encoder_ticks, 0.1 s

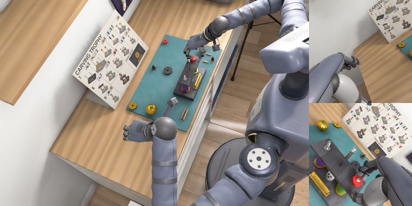R joints 29 73 -44 125 53 -54 32, 457 -272 961, 0 3 -100, 94 35 1, 33, tips 16 25 124, 25 74 126, 6 72 126, -10 40 66, -22 40 59. L joints 80 66 -57 133 70 -94 61, 449 243 1162, 0 -1 -100, -100 0 0, 96, tips 15 12 123, 21 -106 124, 4 -106 125, -13 -107 122, -28 -104 102. Torso joints 761. Base. Camera 152 502 2114, 30 -36 -88, -90 -41 -13
2382,2882,1545,3471,2652,1437,2408,33,16,25,124,25,74,126,6,72,126,-10,40,66,-22,40,59,2957,2796,1401,3560,2842,982,2742,96,15,12,123,21,-106,124,4,-106,125,-13,-107,122,-28,-104,102,761,0,0,2048

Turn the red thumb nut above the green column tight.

2408,2846,1545,3425,2667,1417,2374,29,15,24,125,23,69,125,7,69,125,-10,41,66,-22,40,59,2955,2799,1402,3559,2843,985,2740,96,15,12,123,21,-106,124,4,-106,125,-13,-107,122,-28,-104,102,761,0,0,2048
